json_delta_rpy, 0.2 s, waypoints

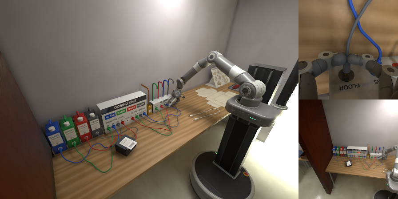R 125 -644 44, 23 -8 -97, 97 4 23, 2, tips 0 -16 159, 30 116 164, 0 9 160, -30 112 166. Base. Camera 1124 269 841, -51 -71 -48, -81 59 -1

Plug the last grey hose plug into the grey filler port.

{"arm": {"position": {"x": -0.2, "y": -2.1, "z": 0.9}, "rotation": {"roll": -0.2, "pitch": 0.6, "yaw": -0.2}, "grip": 0.00, "thumb": {"thumb_x": 0.0, "thumb_y": 5.5, "thumb_z": -3.0}, "index": {"index_x": 0.0, "index_y": -1.8, "index_z": 1.1}, "middle": {"middle_x": 0.0, "middle_y": -7.1, "middle_z": -3.5}, "ring": {"ring_x": 0.0, "ring_y": 0.0, "ring_z": 1.0}}, "base": {"forward": 0.3, "left": 0.0, "turn_left": 0.0}}
